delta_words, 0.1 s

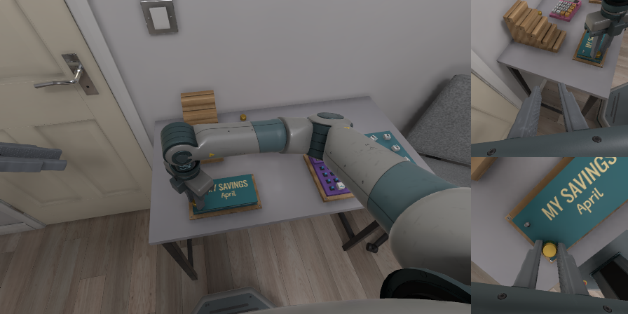R -113 613 302, 0 100 0, 75 0 -66, 25. L -403 413 307, 54 71 45, 64 0 -77, 30. Base. Head -10 53. Camera 658, 0 80 61, 100 0 0

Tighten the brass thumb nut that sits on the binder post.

R right 0 cw 14 close 25 L right 0 B500500500
